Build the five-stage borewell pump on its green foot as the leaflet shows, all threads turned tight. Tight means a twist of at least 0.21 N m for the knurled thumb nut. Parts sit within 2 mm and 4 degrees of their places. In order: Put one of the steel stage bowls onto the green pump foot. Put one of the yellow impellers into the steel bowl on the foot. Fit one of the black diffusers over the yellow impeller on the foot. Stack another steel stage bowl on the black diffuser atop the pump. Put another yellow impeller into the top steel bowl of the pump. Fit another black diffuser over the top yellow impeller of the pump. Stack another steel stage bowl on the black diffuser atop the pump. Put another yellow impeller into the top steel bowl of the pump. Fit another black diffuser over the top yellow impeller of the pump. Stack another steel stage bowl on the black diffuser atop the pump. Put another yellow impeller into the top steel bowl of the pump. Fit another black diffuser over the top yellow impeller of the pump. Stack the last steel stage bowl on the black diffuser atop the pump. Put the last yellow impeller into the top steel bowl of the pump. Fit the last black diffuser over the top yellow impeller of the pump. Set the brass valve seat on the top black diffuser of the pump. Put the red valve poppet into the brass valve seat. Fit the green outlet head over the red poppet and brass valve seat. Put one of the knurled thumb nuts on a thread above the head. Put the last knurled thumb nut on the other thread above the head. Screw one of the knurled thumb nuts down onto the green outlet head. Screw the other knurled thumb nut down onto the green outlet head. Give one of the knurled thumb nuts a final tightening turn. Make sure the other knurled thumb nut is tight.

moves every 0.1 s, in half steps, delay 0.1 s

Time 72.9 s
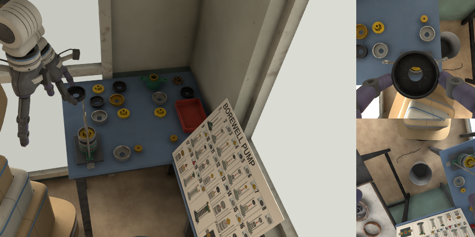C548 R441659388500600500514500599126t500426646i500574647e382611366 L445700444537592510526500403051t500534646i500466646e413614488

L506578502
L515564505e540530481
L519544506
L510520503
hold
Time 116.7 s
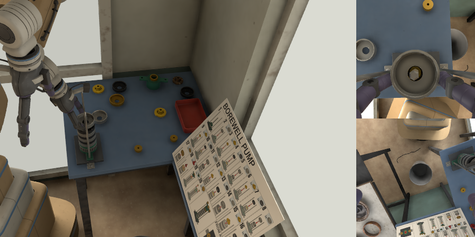C548 R441659388500600500514500599126t500426646i500574647e382611367 L449732446536593510527500404051t500533646i500466646e432630476

L497514501
L497506501
hold
L498498499
hold
hold
Lt500493499i500510498
L498496499t500500501i500501500
Lt500502500i500498500
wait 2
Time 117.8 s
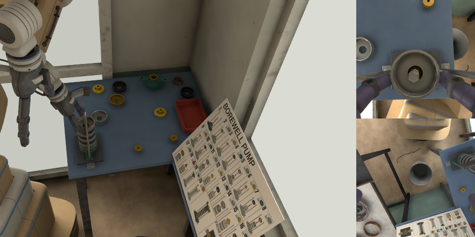C548 R441659388500600500514500599126t500426646i500574647e382611366 L449734446537593510527500404055t500536646i500464646e433632475

hold
L487492496
L477484494
L471458499500498500500t500501500
L470432507501496498500
L472418522501494498500
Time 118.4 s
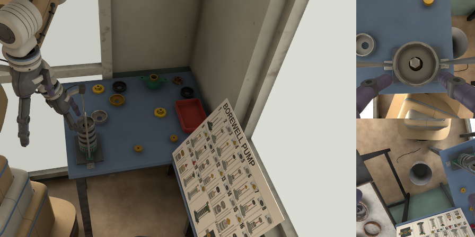C548 R441659388500600500514500599126t500426646i500574647e382611367 L445727446537592510528500404055t500536646i500464646e427625477

L474412536501492498500t500494500i500506500e441446565
L476410547501492498500t500488500i500512500e435452577
L483416553503492499500t500488500i500512500e440466581
L501430555502492501500t500496500i500504500
L524450556503492499500t500496499i500506499
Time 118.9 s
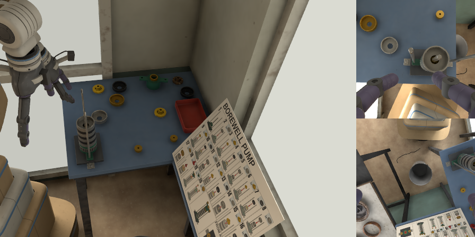C548 R441659388500600500514500599126t500426646i500574647e382612367 L440705457539591513534499406034t500525646i500474646e412615498

L550474554503492499500t500497500i500504500
L568492550503492499500t500496499i500506499
L581510543501492496500t500498501i500502501e531526521
L586524539502492494500t500497500i500505499e528518505
L589532536504492495500t500501500i500499500e533522494
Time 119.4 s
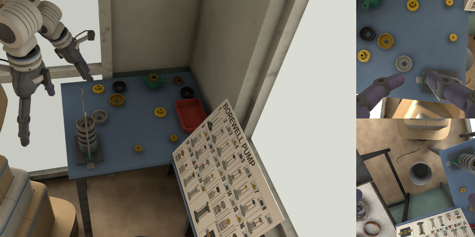C548 R441659388500600500514500599126t500426646i500574647e382611366 L457703471538591516540499409025t500521646i500479646e416620507

L589534529504492495500t500501500i500499500e543532491
L590538527502492494500i500498501e549538491
L588542527502492494500e551542492
L584544526502492494500e551548493
L584548527502492494500
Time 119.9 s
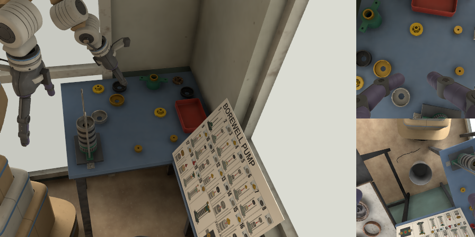C548 R441659388500600500514500599126t500426646i500574647e382611366 L482714480538590521548500412026t500522646i500479647e429630505

L580554526502494494500
L575562527502494492500e545564490
L560568524502494492500e544576500
L547580524502492494500e542586505
L537586523502492494500e537588504
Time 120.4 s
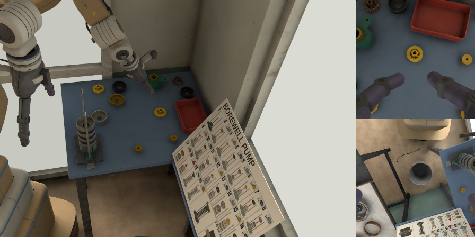C548 R441659388500600500514500599126t500426646i500574647e382611366 L502731487539589525554501416026t500522646i500479647e441649503

L533590521502494494500e529588501
L529588520501494496500e524588497
L525584519501494496500
L522570516501494496500
L516550509499496496500
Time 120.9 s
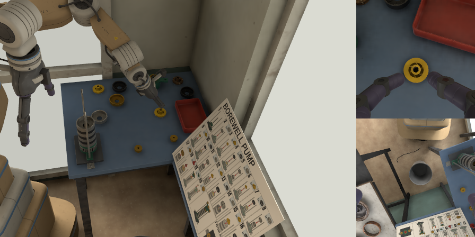C548 R441659388500600500514500599126t500426646i500574647e382611366 L510755494538588529560501420026t500522646i500479647e447669501

L508526502499498496500
hold
hold
hold
hold
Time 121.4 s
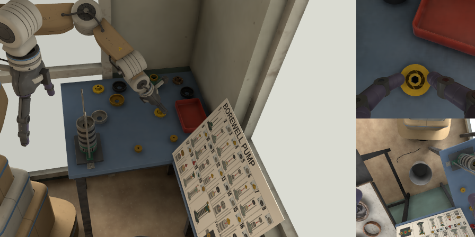C548 R441659388500600500514500599126t500426646i500574647e382611366 L512761495540587530561500421026t500522646i500479647e447672501

hold
L496504499
L496512501t500496500i500505500
L496514499503500499500
L497510497t500496500i500505500
L496504499t500496500i500505500
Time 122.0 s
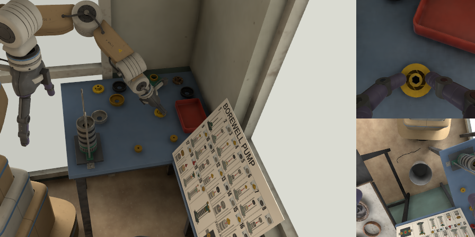C548 R441659388500600500514500599126t500426646i500574647e382611366 L512764495540586531561500421019t500518646i500483647e448674500

Lt500496500i500505500
L498498499t500496500i500505500
Lt500501500i500503500
Lt500497498i500506497
Lt500492497i500512495
Lt500488496i500516493
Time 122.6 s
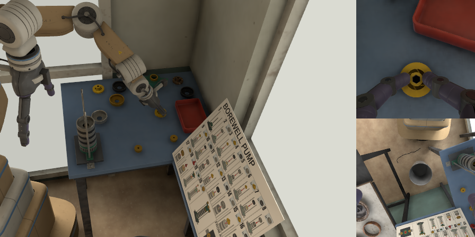C548 R441659388500600500514500599126t500426646i500574647e382611366 L512764495540586531561500421012t500516646i500487646e448674500

Lt500490497i500513495
L496494499t500490496i500515493
L496484499
L495468496t500492497i500513495
L480448485498504499500t500495498i500508497
L464430476500510500500t500497499i500506498
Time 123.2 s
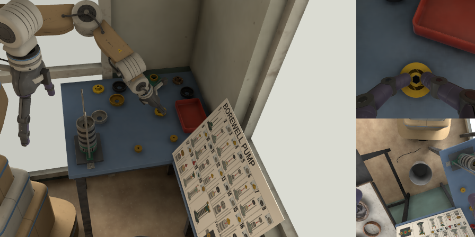C548 R441659388500600500514500599126t500426646i500574647e382611366 L511760494540586530560500420010t500514646i500487646e447670502

L454418468500512500500t500496498i500507497
L449412462499514502500t500494498i500509497
L445414457499514502500t500493497i500510496
L439420455502514501500t500492497i500512495e479428493
L432424450501514503500t500491496i500513494e475416481
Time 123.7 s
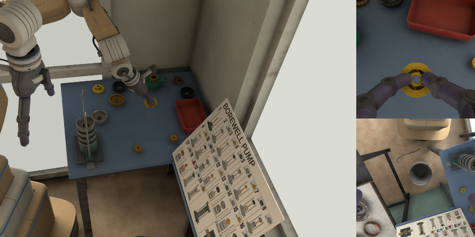C548 R441659388500600500514500599126t500426646i500574647e382611366 L499738485545586524550499413011t500515646i500487646e441652507

L429430447501514503500t500490496i500515494e472422476
L427434447501514503500e467424472
L427438447501514503500e463426471
L426436444499514502500e456426467
L426438444499514502500e452432467
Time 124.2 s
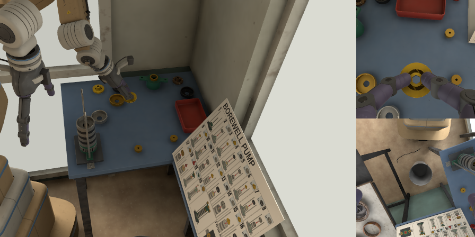C548 R441659388500600500514500599126t500426646i500574647e382612367 L482722472548586519538499407010t500514645i500488646e434635502

L423438445501514503500e452442472
L424440443501514503500e456452475
L424440442501512503500e455454470
L424444442499508504500e454458468
L423452441499504504500e454464462
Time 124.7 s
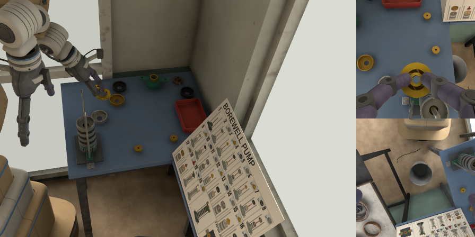C548 R441659388500600500514500599126t500426646i500574647e382611367 L460704456550586512525499403010t500514645i500488646e417617492

L430462445
L450486460
L472512476
L494548492t500492497i500512495
L510572501t500495498i500507497
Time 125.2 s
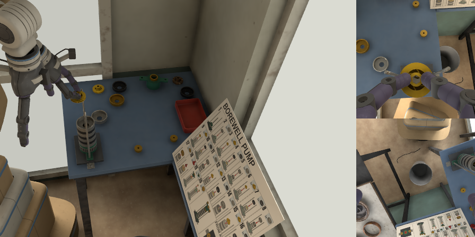C548 R441659388500600500514500599126t500426646i500574647e382612367 L447700446549586512524499403010t500514645i500488646e412613485

L516568503t500496499i500506498
L513550504t500494498i500508497
L506524502i500510496
L500506500t500494498i500509497
Lt500496499i500506498
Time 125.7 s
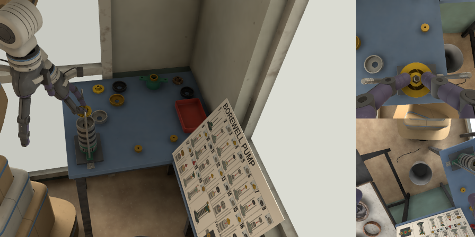C548 R441659388500600500514500599126t500426646i500574647e382611367 L451716447549587512524499403011t500514646i500487646e422620478

hold
hold
L498502499t500496498
L498508499
L498512499
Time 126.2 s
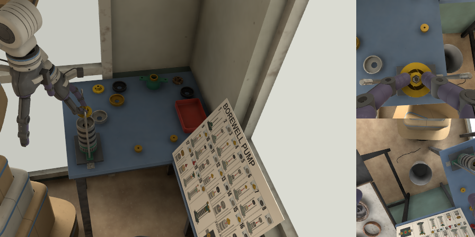C548 R441659388500600500514500599126t500426646i500574647e382611367 L451716447549587511524499403011t500515646i500487646e423621478

L498514499e504506489
L498514499e504506489
L496512499
hold
hold
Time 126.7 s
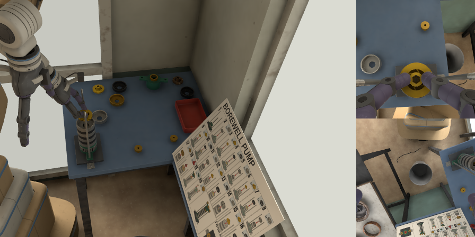C548 R441659388500600500514500599126t500426646i500574647e382612367 L451720447549587512524499403011t500515646i500487646e424622476

L498498499
hold
L498502499
L498522499500498500500
L498542499501496498500
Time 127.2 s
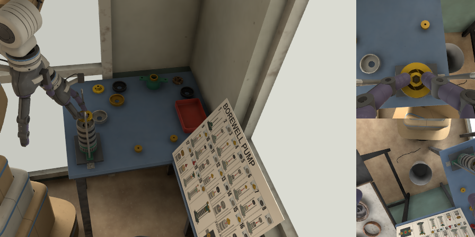C548 R441659388500600500514500599126t500426646i500574647e382612367 L451723447548587512525499403011t500515646i500487646e426624474

L498540499
L496528499500498500500
L497518501
L497510501
L498504499
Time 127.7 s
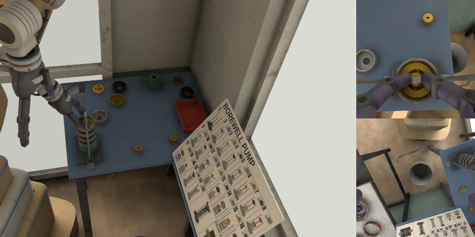C548 R441659388500600500514500599126t500426646i500574647e382612367 L451731447548587513526500404011t500515646i500487646e430630468

hold
Lt500494498i500508497
Lt500493498i500509497
Lt500494498i500508497
L498498499t500498499i500503499
Lt500502500i500499500
Lt500503500i500497500
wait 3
L496484501t500501500
